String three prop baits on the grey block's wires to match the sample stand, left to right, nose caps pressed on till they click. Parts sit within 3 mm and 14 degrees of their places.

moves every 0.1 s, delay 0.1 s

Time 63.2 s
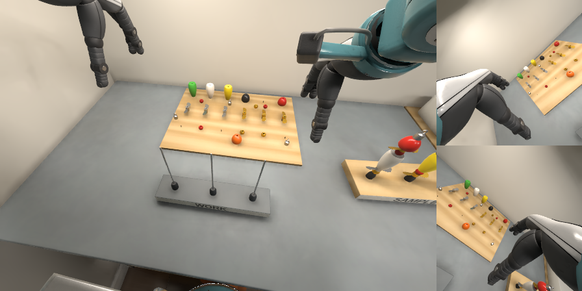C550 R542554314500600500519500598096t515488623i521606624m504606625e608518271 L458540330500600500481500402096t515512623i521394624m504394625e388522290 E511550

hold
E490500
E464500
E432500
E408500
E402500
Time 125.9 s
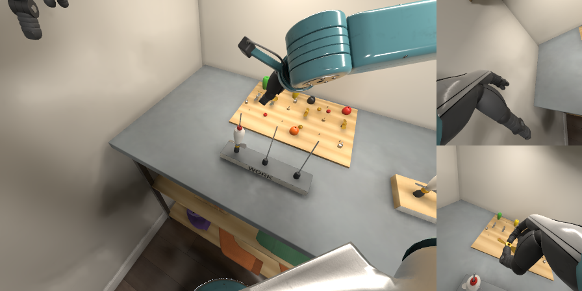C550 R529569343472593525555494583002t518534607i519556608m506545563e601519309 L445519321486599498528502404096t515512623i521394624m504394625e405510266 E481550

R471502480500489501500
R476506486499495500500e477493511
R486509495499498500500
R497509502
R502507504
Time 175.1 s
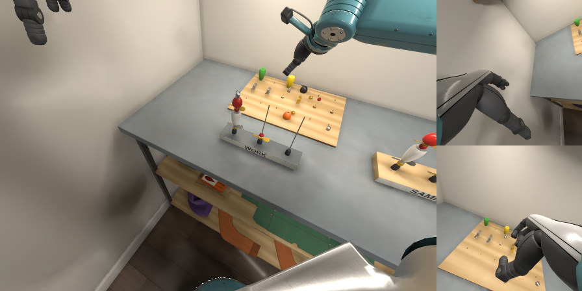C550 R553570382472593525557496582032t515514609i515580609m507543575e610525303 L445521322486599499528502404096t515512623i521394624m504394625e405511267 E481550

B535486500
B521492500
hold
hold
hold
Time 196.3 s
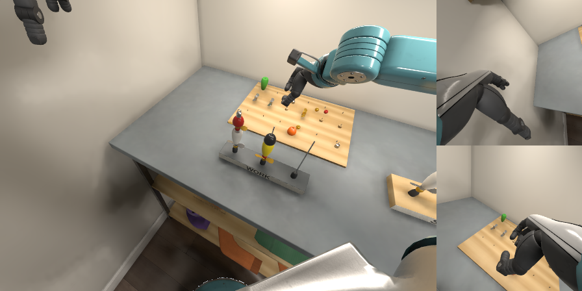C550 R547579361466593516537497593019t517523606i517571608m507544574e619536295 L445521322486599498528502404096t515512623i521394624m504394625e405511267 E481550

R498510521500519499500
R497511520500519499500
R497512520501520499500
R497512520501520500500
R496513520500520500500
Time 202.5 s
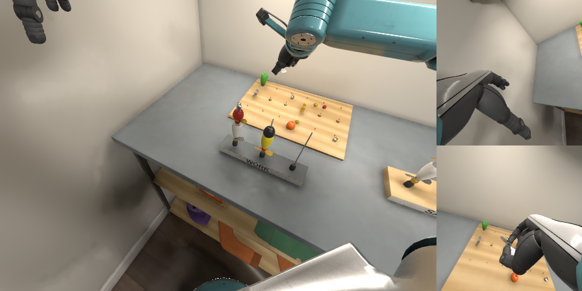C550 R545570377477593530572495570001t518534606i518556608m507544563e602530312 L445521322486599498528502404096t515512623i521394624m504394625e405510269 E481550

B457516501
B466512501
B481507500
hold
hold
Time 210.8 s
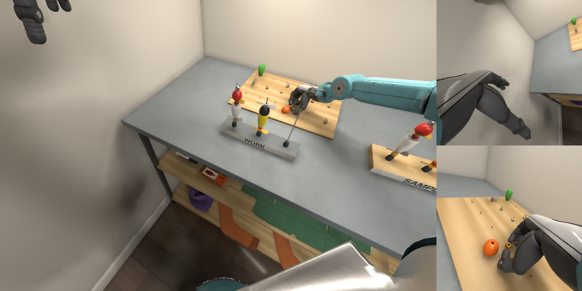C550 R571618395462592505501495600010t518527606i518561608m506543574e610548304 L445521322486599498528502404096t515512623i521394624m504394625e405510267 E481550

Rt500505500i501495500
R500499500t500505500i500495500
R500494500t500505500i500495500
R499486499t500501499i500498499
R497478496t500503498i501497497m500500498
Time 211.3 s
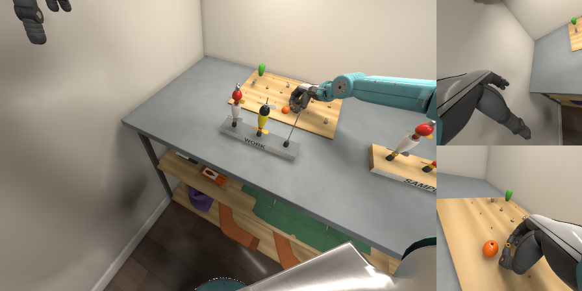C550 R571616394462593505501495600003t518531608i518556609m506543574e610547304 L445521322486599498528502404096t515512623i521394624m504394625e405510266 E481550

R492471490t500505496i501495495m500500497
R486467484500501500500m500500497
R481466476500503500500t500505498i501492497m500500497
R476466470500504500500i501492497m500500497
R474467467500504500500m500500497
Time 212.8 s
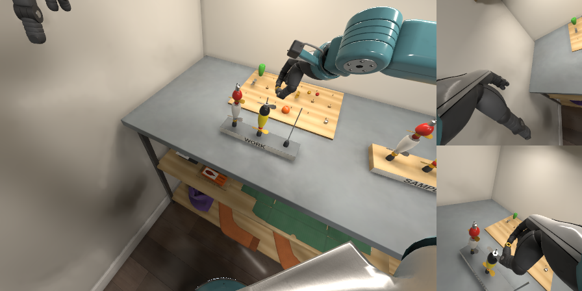C550 R538572353464593512517495598002t518533607i518557609m506544564e619534294 L445520322486599498528502404096t515512623i521394624m504394625e405510267 E481550

R496508502t500501498i501495497
R500507504t500501499m500500501
R501505503m500499503
hold
hold
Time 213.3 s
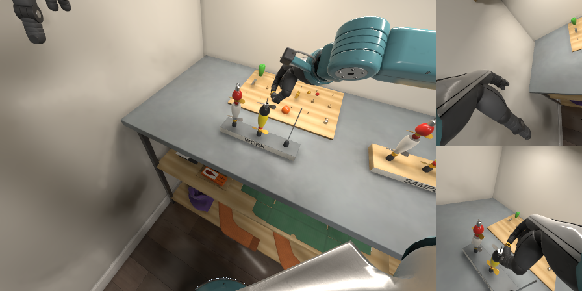C550 R536575354464593511517495598003t518533607i518556608m506544565e618534296 L445520322486599498528502404096t515512623i521394624m504394625e405510267 E481550

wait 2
R497499502
R495499503
R494500503
R495502502
R498504501
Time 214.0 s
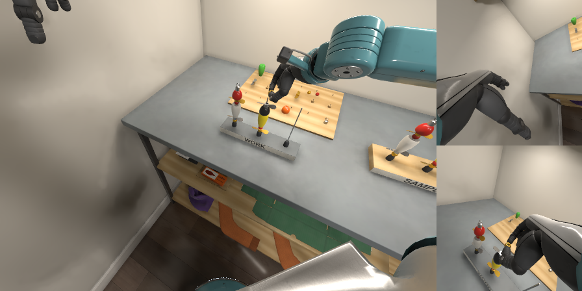C550 R535575355464593511517495598003t518533607i518556608m506544566e617534298 L445521322486599498528502404096t515512623i521394624m504394625e405510267 E481550

R499505501
R500506500
R500507500
R500508500
R500510500t499502498m500500501
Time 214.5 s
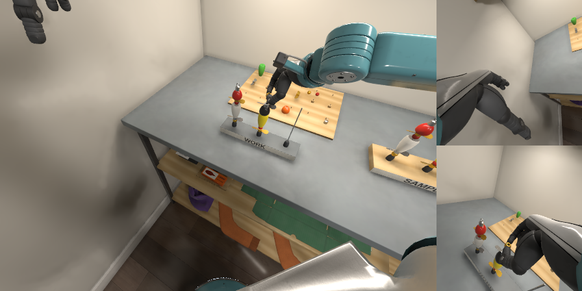C550 R534577355464593511517495598003t518533607i518556608m506544566e616535298 L445521322486599498528502404096t515512623i521394624m504394625e405510267 E481550

R500510500
R500508500
R500504500
hold
hold
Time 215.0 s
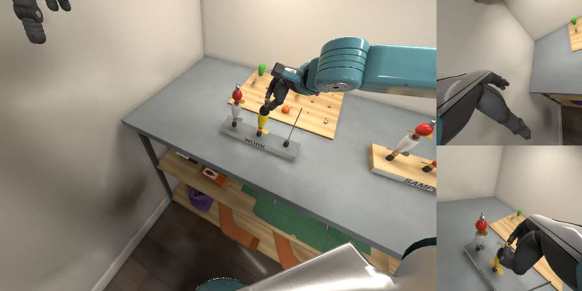C550 R534581355464593511517495598002t518533607i518556608m506544566e616536298 L445521322486599498528502404096t515512623i521394624m504394625e405510267 E481550

R500501501t500501499i501496498
R500502501i500499500
Rt500499500i500501500
R501500500i500502500
R506497500t500498500
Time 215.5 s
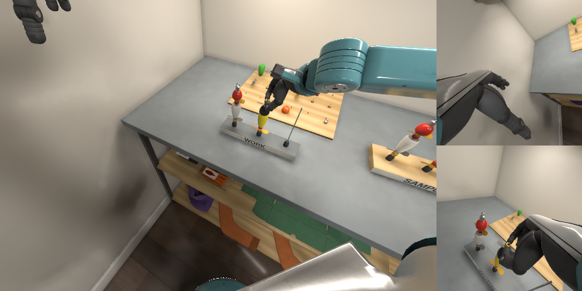C550 R534582355464593511517495598003t518532607i518557609m506544566e616536299 L445520322486599498528502404096t515512623i521394624m504394625e405510267 E481550

R512493500t500497500i500502500
R521487503t500494500i499507500m500500501
R527483509t499491500i498513499m500499504
R528482520500497496500m500500505
R524485530500493491500t499498499i499506499m500500505
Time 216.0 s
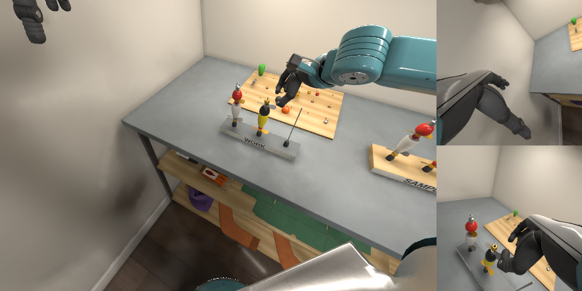C550 R542577357464593511517495598014t518525607i518565608m506544568e621536293 L445520322486599498528502404096t515512623i521394624m504394625e405510267 E481550

R518488534500491488500m500500504
R514491533500490488500e490491514
R511493528500492491500
R509494523501496495500
R506497513
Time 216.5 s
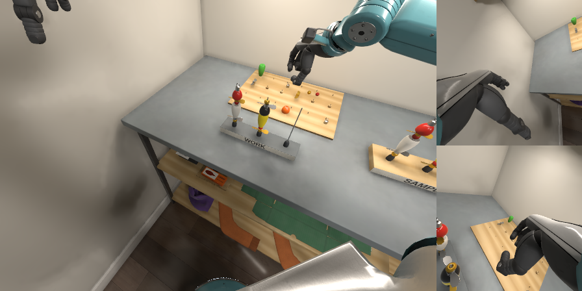C550 R552571372479598507502494600019t517523606i517571607m506543574e617533297 L445521322486599498528502404096t515512623i521394624m504394625e405510267 E481550

hold
R500500500
hold
hold
B504498500
B516494500
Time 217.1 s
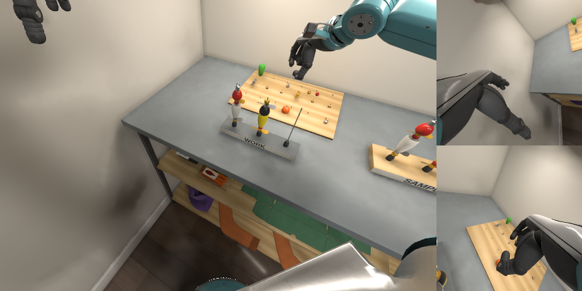C550 R554570376480598507501493600019t517523606i517571607m506543574e616532298 L445521322486599498528502404096t515512623i521394624m504394625e405510267 E481550

B530488500
B542483500
B547481500
B544482500
B533486500
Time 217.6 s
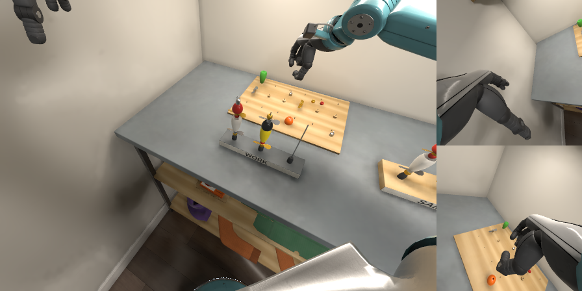C550 R554570376480598507501493600019t517523606i517571607m506543574e616532297 L445521322486599498528502404096t515512623i521394624m504394625e405510266 E481550

B518492500
hold
hold
hold
hold
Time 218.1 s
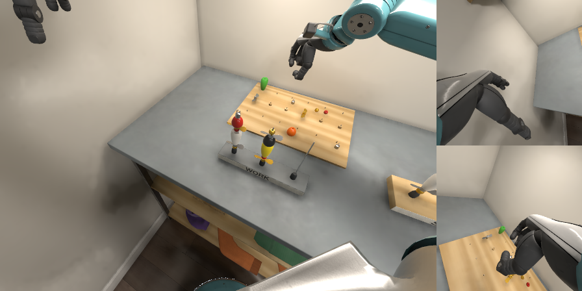C550 R553570376480598507501493600019t517523606i517571607m506543574e616533298 L445520322486599498528502404096t515512623i521394624m504394625e405510267 E481550

hold
hold
hold
R504504504
R508509508500499499500
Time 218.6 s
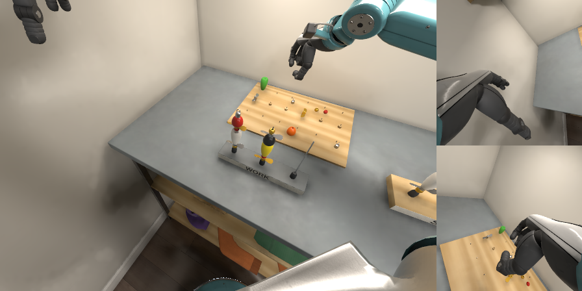C550 R553570376480598507501493600019t517523606i517571607m506543574e616533298 L445521322486599498528502404096t515512623i521394624m504394625e405510267 E481550

R512517511500498498500
R514524513500497497500
R516533514500496494500
R516538515500494493500
R517541516500494492500
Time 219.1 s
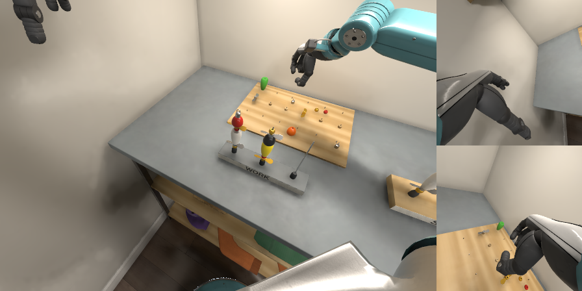C550 R560580381485599506496493600019t517523606i517571607m506543574e616535298 L445521322486599498528502404096t515512623i521394624m504394625e405510267 E481550

R517541516501494492500
R517540516501494493500
R516538517500495494500e490507510
R514532517500497496500e488505512
R510524516
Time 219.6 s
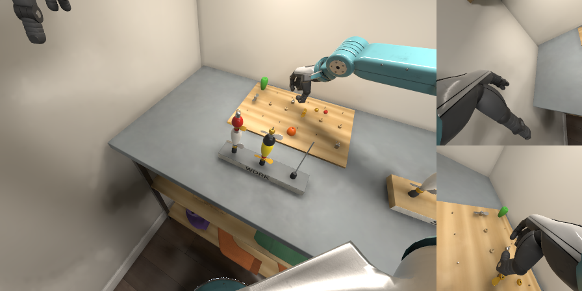C550 R569602390498600505484495599019t517523606i517571607m506543574e612540303 L445520322486599498528502404096t515512623i521394624m504394625e405510267 E481550

R507517512
R505512509
R503506506
R501503503
R500501501
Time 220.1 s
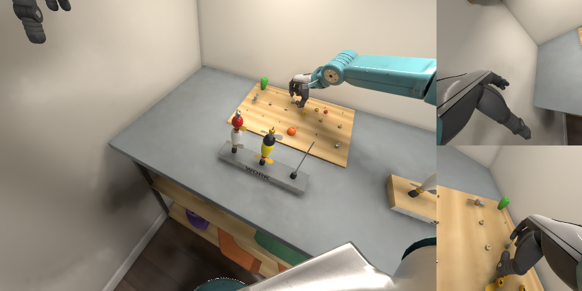C550 R573610396499600505483495598019t517523606i517571607m506543574e607542307 L445520322486599498528502404096t515512623i521394624m504394625e405510267 E481550

hold
hold
R504505509t501505500i501495500
R507511516
R507514516i500495500
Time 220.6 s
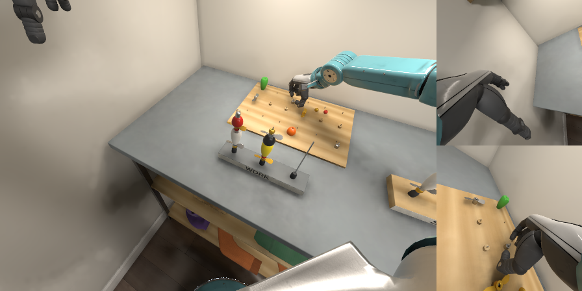C550 R573611398499600506483494598018t517524606i517570607m506543574e606543308 L445520322486599498528502404096t515512623i521394624m504394625e405510267 E481550

R505513511i500495500
R503510505t500501500
R501506502t500502500i501495500
Rt500503500i501495500
Rt500504500i501495500
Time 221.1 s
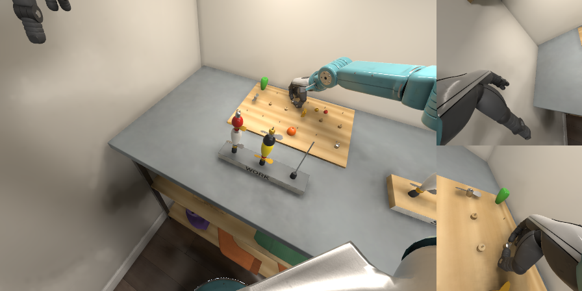C550 R575617403499600505483494598008t518529606i518562608m506543574e601546311 L445520322486599498528502404096t515512623i521394624m504394625e405510267 E481550

Rt500504500i500495500
Ri500495500
R500496500i500498500
R500492499t500500499i500499499
R499485498t501503498i501497497m500500498
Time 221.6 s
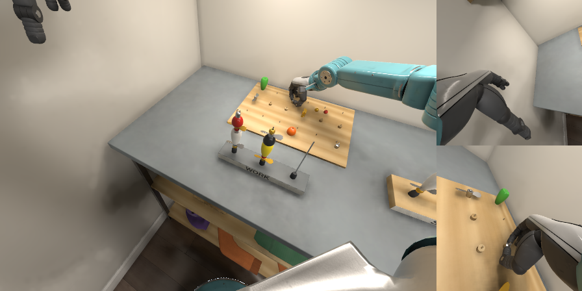C550 R575616402499600506483494598002t517533607i518557608m506543574e601546311 L445520322486599498528502404096t515512623i521394624m504394625e405510267 E481550

R497479494t501504498i501495497m500500497
R492473485500498500500m500500497
R487470475500495500500t500505498i501494498m500500497
R482471465500491500500m500500497
R479475459499487500500m500500497
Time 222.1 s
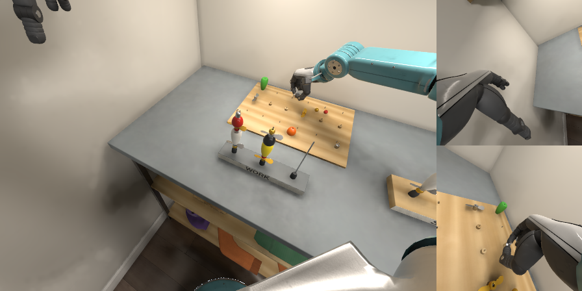C550 R572605397499600506480494598001t518534606i519556608m506544570e608541306 L445520322486599498528502404096t515512623i521394624m504394625e405510267 E481550

R477477456499484500500m500500497
R476478455499484500500
R476478455499484500500t500505497m500500497
R477477456499484500500
R477477456499484501500
